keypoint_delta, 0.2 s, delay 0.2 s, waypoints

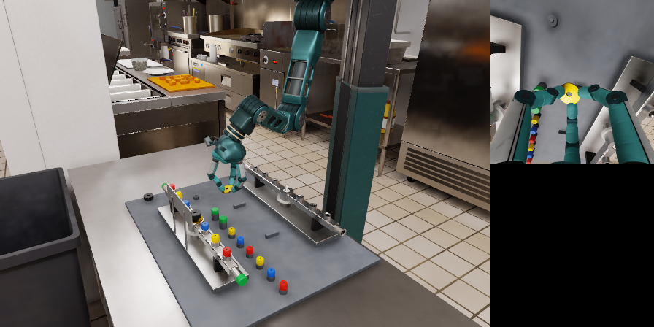R -45 484 914, -1 100 0, 95 1 30, 23, tips 0 -22 151, 17 10 150, -15 9 150. Base. Camera 571, 0 41 91, 100 0 0

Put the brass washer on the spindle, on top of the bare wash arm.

R589486482518500500483499502t500520490i486487491m513487491 B500500500
